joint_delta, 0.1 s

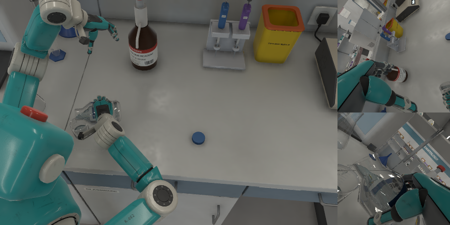R joints 73 4 -79 103 -144 45 -138, 297 195 989, 12 48 -87, 39 78 49, 63, tips 13 -11 80, 13 64 83, 3 63 83, -8 63 81, -19 61 72. L joints 116 44 -51 84 74 -116 32, 362 205 1212, 0 0 -100, -100 0 0, 63, tips 10 8 81, 14 -69 82, 3 -70 83, -8 -70 80, -19 -69 68. Torso joints 357. Camera 122 -313 1720, 38 42 -83, 76 -65 2

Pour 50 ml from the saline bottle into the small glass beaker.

R480511508477550454502487t498535502i500482500m501485498r500498500l500499501
